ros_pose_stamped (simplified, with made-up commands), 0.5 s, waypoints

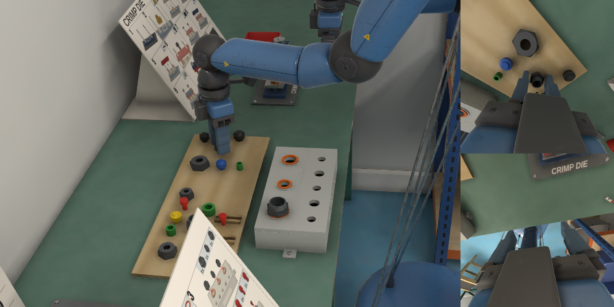R 315 -159 130, 0 0 -100, 0 -100 0, 94. L 541 64 23, 0 0 -100, 53 -85 0, 34. Base. Camera 181 1307 857, 22 -80 -55, -97 -21 -8
right_pose: {position: {x: 0.3149, y: -0.1587, z: 0.1302}, orientation: {x: 1.000, y: 0.000, z: 0.000, w: 0.000}}
right_gripper: {position: 0.0940}
left_pose: {position: {x: 0.5408, y: 0.0636, z: 0.0234}, orientation: {x: -0.961, y: -0.278, z: -0.002, w: 0.001}}
left_gripper: {position: 0.0342}
base: {forward: 0.0000, left: 0.0000, turn_left: 0.000}

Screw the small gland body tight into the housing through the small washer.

left_pose: {position: {x: 0.5411, y: 0.0636, z: 0.0291}, orientation: {x: -0.961, y: -0.278, z: -0.002, w: 0.001}}
left_gripper: {position: 0.0002}
base: {forward: 0.0000, left: -0.0002, turn_left: 0.000}
